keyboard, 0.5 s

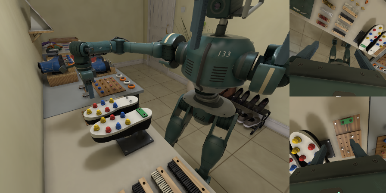R -271 345 606, 1 100 -1, -52 1 85, 71. L 136 46 225, 0 100 0, -74 0 68, 110. Base. Camera 527, 0 52 86, 100 -1 0

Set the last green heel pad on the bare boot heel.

R> a53 f90 w24
